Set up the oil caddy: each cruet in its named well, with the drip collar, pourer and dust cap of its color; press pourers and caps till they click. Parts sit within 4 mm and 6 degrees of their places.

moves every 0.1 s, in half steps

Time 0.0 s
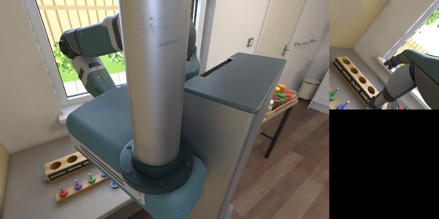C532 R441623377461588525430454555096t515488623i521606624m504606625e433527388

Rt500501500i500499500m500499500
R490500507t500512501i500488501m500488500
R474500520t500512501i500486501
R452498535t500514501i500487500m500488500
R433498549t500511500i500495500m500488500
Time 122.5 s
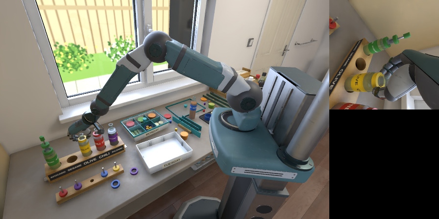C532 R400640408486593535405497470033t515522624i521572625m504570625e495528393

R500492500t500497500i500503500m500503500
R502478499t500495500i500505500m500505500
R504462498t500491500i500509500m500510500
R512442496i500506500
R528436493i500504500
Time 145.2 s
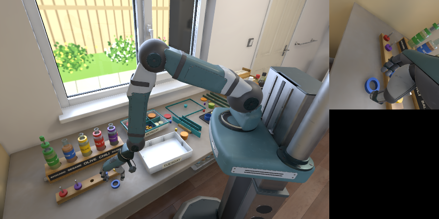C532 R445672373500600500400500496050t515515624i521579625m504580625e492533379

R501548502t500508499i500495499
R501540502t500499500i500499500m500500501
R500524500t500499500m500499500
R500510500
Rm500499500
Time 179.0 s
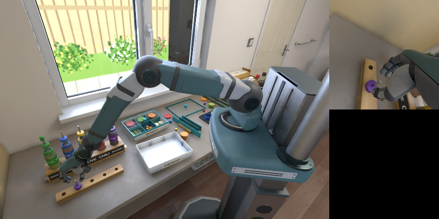C532 R404665366500600500400500493035t516524623i521572625m504575625e489543376

R500562500t501511498i499493499m500496499
R503550501t500495501i500502500m500499500
R501530502
R500514500
Ri500502501
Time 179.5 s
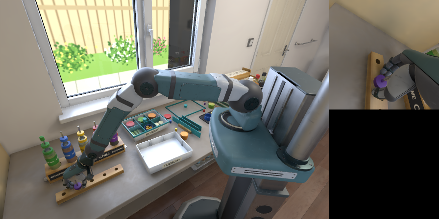C532 R404674366500600500400500493038t515521624i521574625m504574625e487552376

hold
Rt500499500
Rt500506500i500494500m500495500
Rt500512500i500487500m500489500
Rm500489500
Rt500503499i500497499m500499500
Rt501510497i499494497m501500499
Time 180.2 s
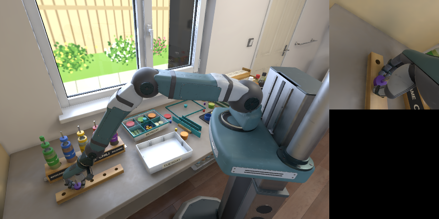C532 R404674366500600500400500493026t515525625i521566626m504566626e487552376

Rt501518494i499490496m501498498
R500500500t502519495i499489497m500496498
R500488500t501512497i500491498
R500472500
R499450503
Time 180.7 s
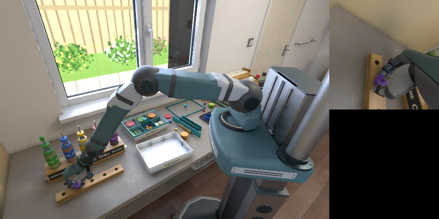C532 R404671366500600500400500493024t515528624i521567625m504568625e487550376

R503430505
R512410514500502500500
R523396529499504498500t502513497i499490497m501495499
R537398548499508498500
R548412565499512498500t502515496i499489497
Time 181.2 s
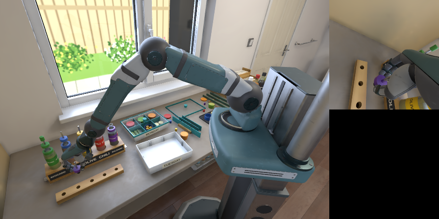C532 R409648372500600500400500496024t515527624i521566625m504567625e495528379

R556428577500514500500t502518495i499488497m500494498
R563440587500516500500
R566448592501518497500
R565454595501518497500i499487496
R560456599501520497500
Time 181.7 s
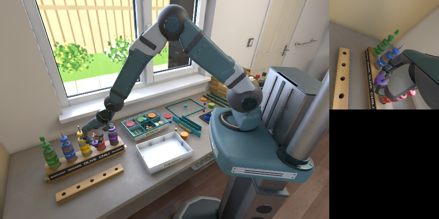C532 R425631394500600500401500511024t515528624i521566626m504567625e508509389

R552456606499522498500
R536458609500522500500
R519460611500522500500
R501470597501518497500
R491482580502512499500t502516495i500489497
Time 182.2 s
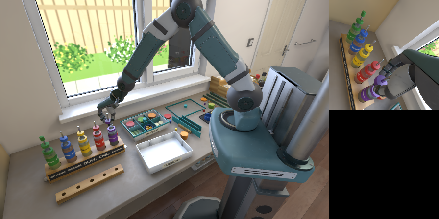C532 R432621421500600499405500530024t515528624i521566625m504567625e517502399

R491498554502508499500t502514496i500490497m500495498
R495508531500506500500t501512497i500491498m500496499
R498508514
hold
hold
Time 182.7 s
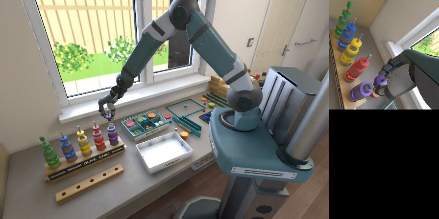C532 R430621429500600500406500535024t515527624i522566626m504567625e515505402

hold
R500508500
R500518500
R500522500
R500520500
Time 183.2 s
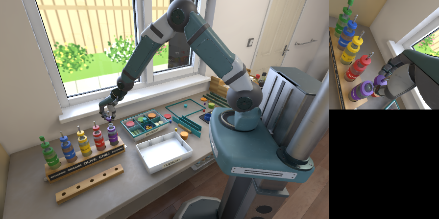C532 R430625429500600500406500534024t515527624i522566626m504567625e514506403

R500518500
R500516500
R500520500
R500524500
R500520500
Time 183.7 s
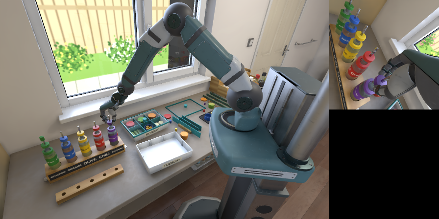C532 R430630429500600500406500534024t515527624i522566626m504567625e511509404

R500512500
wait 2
R500500500
hold
R500502500t502516496i499489497m501495498
R500504500t503524492i499484495m501492497
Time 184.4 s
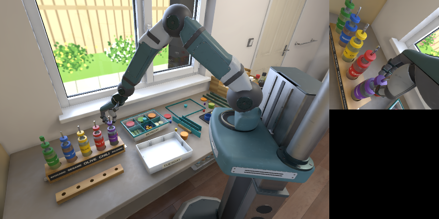C532 R430631429500600500406500534024t515527624i522566626m504567625e510510404

R500510500t503526491i499483494
R500516500t504529489i498481493m500490496
R500522500t504533487i498479492m500489496
R500528500t505536484i498477490m501488495
R502530499t504536484i499476490m501489496
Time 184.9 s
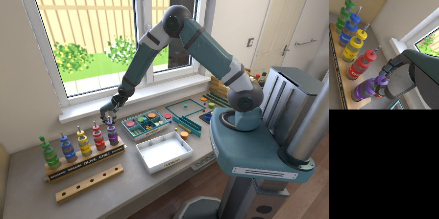C532 R430632429499600500406499534022t516528624i520565625m504566624e509511404

R503530501
hold
hold
R502522499t503528490i500482494m501492498
R502514499t501510497i500494498m500497499
R500508500t500499500i499501500m500501500
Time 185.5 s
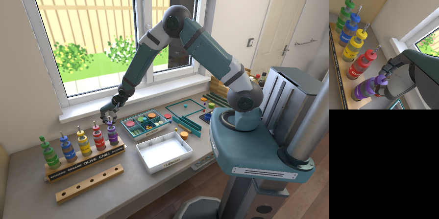C532 R430632429499600500406500535024t516527624i522566625m504566624e510511404

R500498500t500497500i499503500m500503500
R500480500t500496500i499505500m500505500
R500458500t500493500i500507500m500508500
R503432501m500505500
R512420505t499497501m500502501
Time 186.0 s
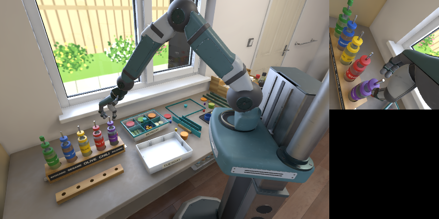C532 R430621429500600500406500535039t516519624i521574625m504574624e514506403

R546444522500506500500
R583482541500514500500
R601516550500518500500
R604540551500520500500
R604552551499520498500
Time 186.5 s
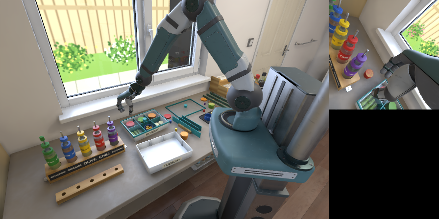C532 R453622441499600500412499548039t515519625i521574625m504574625e525498405

R604554553499520498500
R605552555502522499500
R605552555500524500500
R605554555499524498500
R605554555501526497500
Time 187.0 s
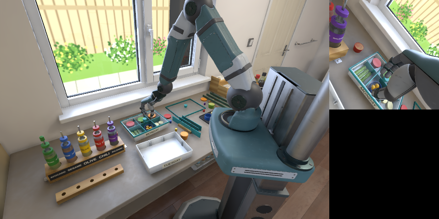C532 R480636455500600500424500566039t515519625i521574625m504574625e528501417

R607554554502526499500
R607556554502528499500
R604558553500528500500
R602560552500528500500
R601562550502528499500
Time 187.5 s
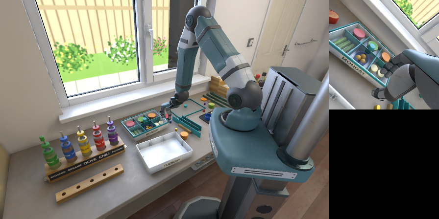C532 R507652469500600500444500583039t515519625i521574625m504574625e533511435

R596564549501526497500
R578560540499522498500
R556554528500516500500
R536542518502508499500
R520528508502504499500
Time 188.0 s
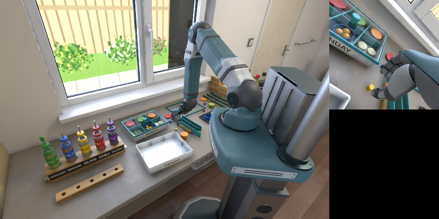C532 R522666477500600500457500590039t515519625i521574625m504574625e539524449

R509514505
hold
hold
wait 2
R500514500t500507500i500496500m500495500
R500532500
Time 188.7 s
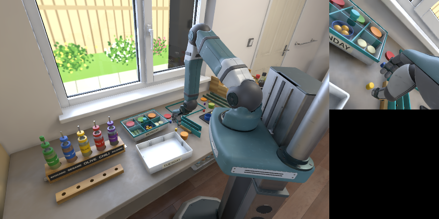C532 R522668478500600500458500591037t515521625i521573625m504573625e539527451

R500546500i500496500m500495500
R500550500t500504499i500496500m500495500
R500540500t500503500i500496500
R500524500t500502500i500496500
R500510500t501506498m500498499
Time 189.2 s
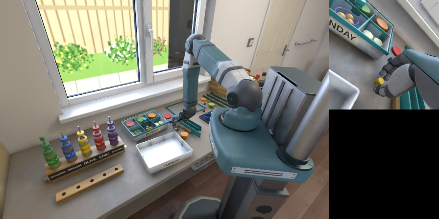C532 R522679478500600500458500591023t515528624i521567625m504565625e537538455

Rt500501500m501500500
R500500500t500499500
Rm500501501
Rt500503500i500496500m500496500
Rm500495500
Rt500504500i500496500m500495500
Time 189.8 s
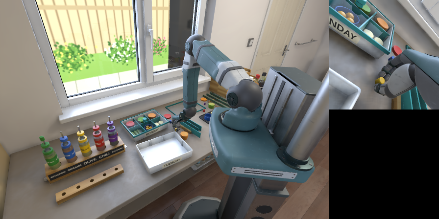C532 R522679478500600500458500591016t516531624i521562625m504562625e537538455

Rt500503500i500496500m500495500
Rt500503500i500496500
Rt500499500i501500500m500499500
Rt500504499i500498499m500499499
Rt501509497i500495498m500498498
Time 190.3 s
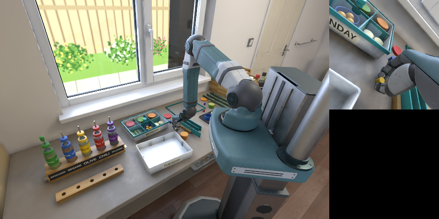C532 R522679478500600500458500591011t515533624i521560625m504558625e537538455

R500498500t501512496i499493497m500497498
R500488500
R499472498i499492498m500497499
R496450497i500492498
R490430494500498500500
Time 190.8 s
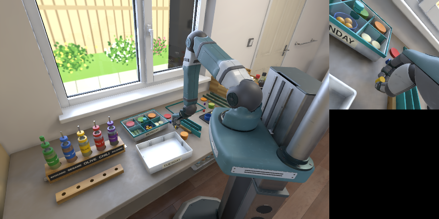C532 R522673477500600500458500591008t515535623i521560625m504557624e538532453

R476410483500492500500
R460398473500488500500
R443400461500482500500
R430410452499478498500
R419422444497474499500
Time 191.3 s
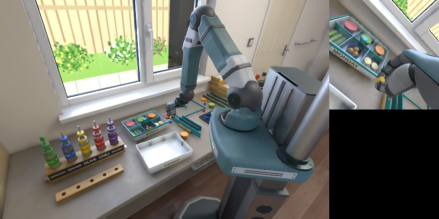C532 R511648469500600501446500584008t515535623i521560625m504557624e537508435

R412432439498472501500
R404442436500470500500
R400452433500470500500
R396460431498470501500
R395464427498470501500
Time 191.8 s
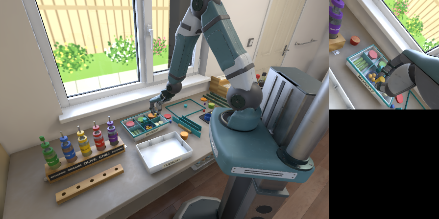C532 R487632452500600500425500566008t515535623i521560625m504557624e533497415

R395468427500470500500
R392470426500470500500
R391470429498472501500
R391470429499474503500
R390470432499476503500
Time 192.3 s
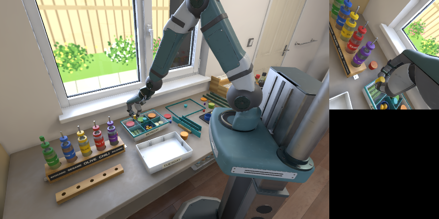C532 R460624433500600500410500544008t515535623i521560625m504557624e528495403

R391472433498478501500
R388472435498480501500
R388470440500480500500
R386470445501482502500
R385470452499486503500
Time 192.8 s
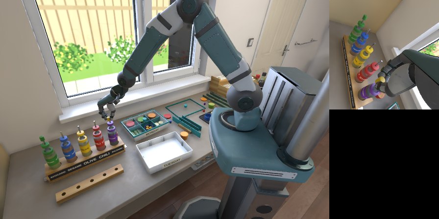C532 R431615417501600500403501526008t515535623i521560625m504557624e519500396

R384472464498488501500
R386476474500490500500i499491497
R402482482499494503500
R422490487499496503500
R449500492
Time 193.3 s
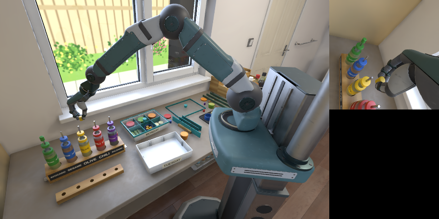C532 R404610409501600500402501518007t515536623i521560625m504556624e507511394

R471508495501498502500
R487506497
R497502499
hold
Rt502510498m500499500
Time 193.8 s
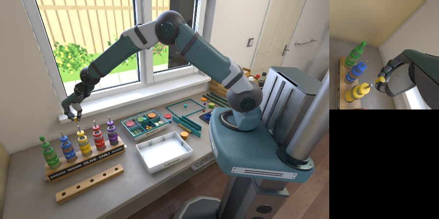C532 R400611408500600500402500517007t515536623i521560625m504556624e504514394

R500502500
R502512499
R501522497t503511496i499489496m500497499
R501526497
R502526499
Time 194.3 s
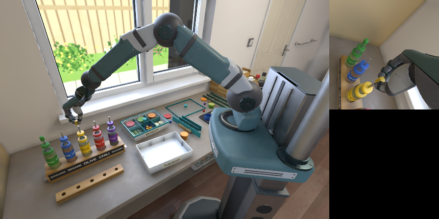C532 R400616408500600500402500517007t516535624i521559625m504556624e503516394

R500526500
R500526500
R500522500
R500518500
R500512500
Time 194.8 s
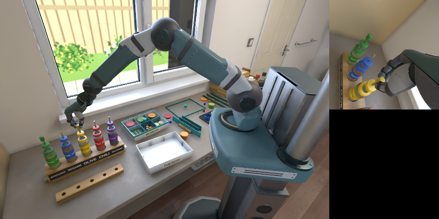C532 R400622408500600500402500517007t516535624i521559625m504555624e501519394

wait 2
R500498500t501509498i499492498m500499500
Rt500503499i500497499
R500498500t500499500i500501500m500501500
R500494500t500497500i500503500m500503500
R497482499t500497500i500504500m500504500
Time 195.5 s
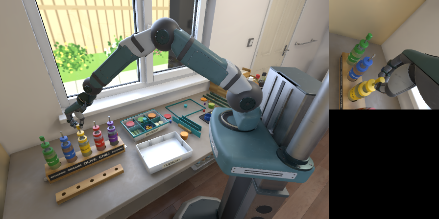C532 R400621408500600500402500517011t515533624i521561625m504557625e501519394

R496474500
R497480499i500501500m500505500
R500494500500500500500t500498500
Rm500504500
Ri500501500
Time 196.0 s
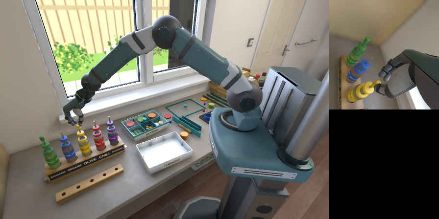C532 R399617408500600500401500517018t515530624i521564625m504564625e502517394

Rt500504501i500495500m500496501
Rm500496501
Rt500505500i500495500m500495500
Rt500506500i500495500m500494500
Rt500506500i500495500
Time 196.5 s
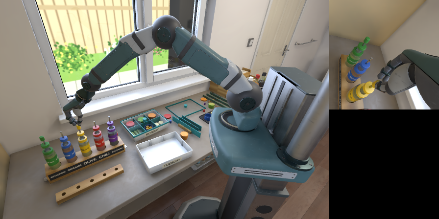C532 R399618408500600500401500517005t515536625i521557626m504557626e502517394

Rt500505500i500494500m500495500
R500502500t500506500i500494500m500494500
R500508500t500505498i500497499m501497499
R500512500t500509497i500494497m501496498
R500516500
